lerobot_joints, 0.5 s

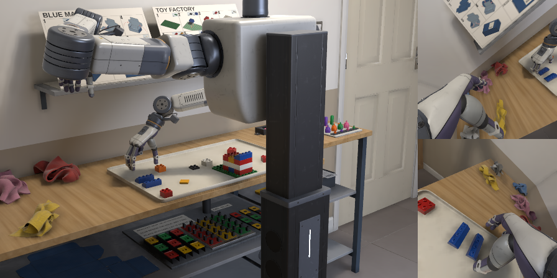R joints 60 6 -83 61 89 -50 -46, 539 111 71, 0 0 -100, -1 100 0, 84, tips 14 -3 124, 23 96 125, 6 96 125, -10 40 66, -22 39 59. L joints 67 106 -51 137 85 -66 37, 380 381 396, 0 0 -100, -100 0 0, 96, tips 15 12 123, 21 -106 124, 4 -106 125, -13 -107 122, -28 -104 102. Torso joints 785. Base. Camera -1052 956 658, 78 -56 -27, -59 -81 -3
{"right_j1.pos": 60.0, "right_j2.pos": 6.2, "right_j3.pos": -83.0, "right_j4.pos": 61.2, "right_j5.pos": 88.6, "right_j6.pos": -50.2, "right_j7.pos": -46.5, "right_grip.pos": 87, "right_thumb_x.pos": 14.5, "right_thumb_y.pos": -2.7, "right_thumb_z.pos": 124.1, "right_index_x.pos": 23.4, "right_index_y.pos": 96.2, "right_index_z.pos": 125.3, "right_middle_x.pos": 5.9, "right_middle_y.pos": 95.9, "right_middle_z.pos": 125.3, "right_ring_x.pos": -10.1, "right_ring_y.pos": 40.4, "right_ring_z.pos": 65.8, "right_little_x.pos": -21.7, "right_little_y.pos": 39.5, "right_little_z.pos": 59.4, "left_j1.pos": 66.8, "left_j2.pos": 106.3, "left_j3.pos": -50.7, "left_j4.pos": 136.9, "left_j5.pos": 85.2, "left_j6.pos": -66.3, "left_j7.pos": 37.2, "left_grip.pos": 100, "left_thumb_x.pos": 15.0, "left_thumb_y.pos": 12.0, "left_thumb_z.pos": 123.1, "left_index_x.pos": 21.1, "left_index_y.pos": -105.7, "left_index_z.pos": 124.2, "left_middle_x.pos": 4.0, "left_middle_y.pos": -106.2, "left_middle_z.pos": 125.3, "left_ring_x.pos": -12.6, "left_ring_y.pos": -106.9, "left_ring_z.pos": 121.5, "left_little_x.pos": -28.2, "left_little_y.pos": -104.4, "left_little_z.pos": 102.2, "t1.pos": 785.1, "forward.pos": 0.0, "left.pos": 0.0, "turn_left.pos": 0.0}

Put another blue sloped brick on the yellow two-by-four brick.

{"right_j1.pos": 57.9, "right_j2.pos": 4.3, "right_j3.pos": -82.4, "right_j4.pos": 56.7, "right_j5.pos": 88.8, "right_j6.pos": -48.7, "right_j7.pos": -50.0, "right_grip.pos": 87, "right_thumb_x.pos": 14.5, "right_thumb_y.pos": -3.0, "right_thumb_z.pos": 123.9, "right_index_x.pos": 23.4, "right_index_y.pos": 96.1, "right_index_z.pos": 125.4, "right_middle_x.pos": 5.8, "right_middle_y.pos": 95.7, "right_middle_z.pos": 125.3, "right_ring_x.pos": -10.1, "right_ring_y.pos": 40.4, "right_ring_z.pos": 65.9, "right_little_x.pos": -21.0, "right_little_y.pos": 39.5, "right_little_z.pos": 58.9, "left_j1.pos": 66.8, "left_j2.pos": 106.3, "left_j3.pos": -50.8, "left_j4.pos": 136.9, "left_j5.pos": 85.2, "left_j6.pos": -66.2, "left_j7.pos": 37.2, "left_grip.pos": 100, "left_thumb_x.pos": 15.0, "left_thumb_y.pos": 12.0, "left_thumb_z.pos": 123.1, "left_index_x.pos": 21.1, "left_index_y.pos": -105.6, "left_index_z.pos": 124.2, "left_middle_x.pos": 4.0, "left_middle_y.pos": -106.2, "left_middle_z.pos": 125.3, "left_ring_x.pos": -12.6, "left_ring_y.pos": -106.9, "left_ring_z.pos": 121.5, "left_little_x.pos": -28.2, "left_little_y.pos": -104.4, "left_little_z.pos": 102.2, "t1.pos": 785.1, "forward.pos": 0.1, "left.pos": -0.1, "turn_left.pos": 0.0}
